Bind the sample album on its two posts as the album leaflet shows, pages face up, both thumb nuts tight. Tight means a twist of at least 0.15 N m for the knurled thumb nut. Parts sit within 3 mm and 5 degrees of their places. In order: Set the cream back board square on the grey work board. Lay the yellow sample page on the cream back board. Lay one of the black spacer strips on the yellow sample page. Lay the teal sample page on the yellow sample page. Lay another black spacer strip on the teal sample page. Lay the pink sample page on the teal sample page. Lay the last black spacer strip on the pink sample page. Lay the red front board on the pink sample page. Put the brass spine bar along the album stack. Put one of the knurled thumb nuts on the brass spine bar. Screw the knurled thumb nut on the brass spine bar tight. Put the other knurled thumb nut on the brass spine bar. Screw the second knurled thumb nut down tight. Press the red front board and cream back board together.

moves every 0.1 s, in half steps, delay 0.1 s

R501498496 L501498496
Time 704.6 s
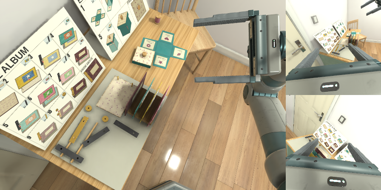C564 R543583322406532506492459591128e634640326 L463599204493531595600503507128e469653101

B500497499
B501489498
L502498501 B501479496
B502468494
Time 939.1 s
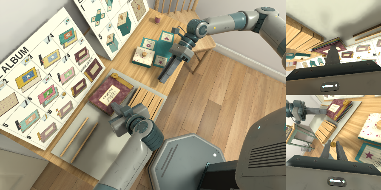C564 R543673351452560436476562575024e657631416 L493671318459570559418500443000e480621204

R501498498555432572500
R501498498545444561500
R501498496535456545500
R501504496522474527500
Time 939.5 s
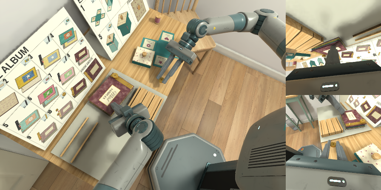C564 R543673351452560436428515568024e657633415 L493671318459570559418500443000e480621204

R501506498
R501510498
R501510498
R501508498
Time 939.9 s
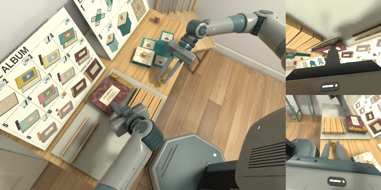C564 R543674351453560436420500560024e657634415 L493671318459570559418500443000e480621204

hold
hold
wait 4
R501502498
R501506498
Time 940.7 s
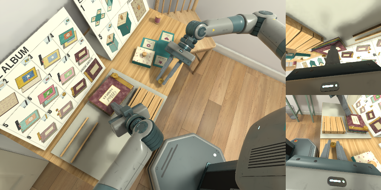C564 R543675351453560436420501560024e657635415 L493671318459570559418500443000e480621204

R501512498499500502500
R501514498
R501514498
R501510498502500501500
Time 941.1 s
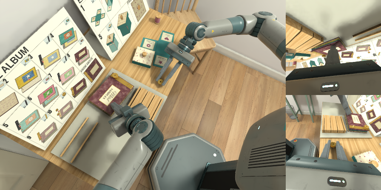C564 R543677351452560436420500560024e657636414 L493671318459570559418500443000e480621204

R501506498
R501502498500500500513
R501500498500500500500
hold
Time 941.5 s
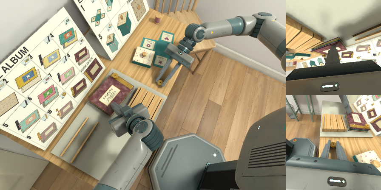C564 R543679350452560436420500560035e657637414 L493671318459570559418500443000e480621204

hold
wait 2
R501488498
R501478498
R501470498507500496500
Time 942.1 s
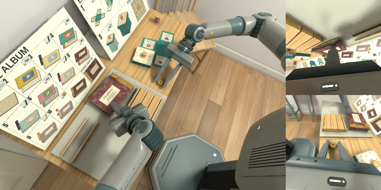C564 R543679350452560436420500560037e657636414 L493671318459570559418500443000e480621204

R502468499513500491500
R502476499521500483500
R502486499527500478500
R501492498532500476500
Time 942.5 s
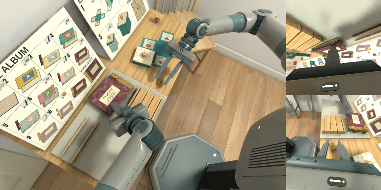C564 R543674351455566440420500560037e654633416 L493671318459570559418500443000e480621204

R500494500534500474500
R502494501534500474500
R504494501534500474500
R504494501534500474500
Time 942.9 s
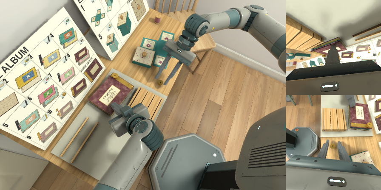C564 R543673351467583455420500560037e641631417 L492671318459570559418500443000e480621204

R503494503537500473500e395478495
R503492503535500472500
R503490503534500474500
R504490501534500474500
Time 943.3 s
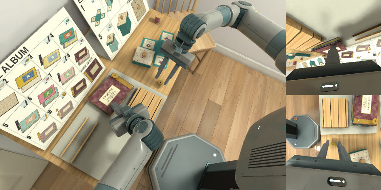C564 R543672351481595474420500560037e623628417 L492671318459570559418500443000e480621204

R503492503534500474500
R503498503529498479500e415474478
R502506501523498484500e436474484
R502512501
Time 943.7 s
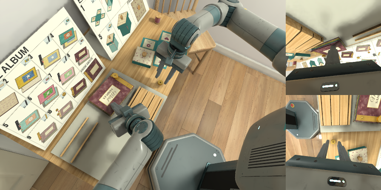C564 R544671352496600494420500560037e606623413 L492671318459570559418500443000e480621204

R502514499505500495500e484486498
Re496490501
R502504499
hold
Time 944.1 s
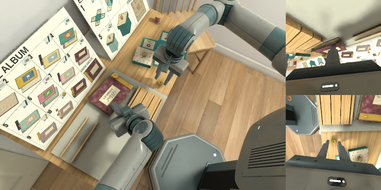C564 R544673352500600500420500559037e602620412 L493671318459570559418500443000e480621204

hold
hold
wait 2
R502508501
R503520503
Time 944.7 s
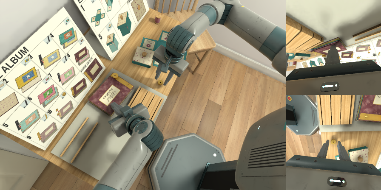C564 R544674352500600500420500559037e602620412 L493671318459570559418500443000e480621204

R503530503500502500500
R503532503
R502526501
R502520499
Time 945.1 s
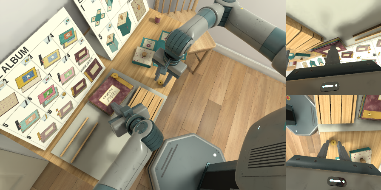C564 R544679353500600500420500560037e603623412 L493671318459570559418500443000e480621204

hold
hold
hold
R500500500502500501463
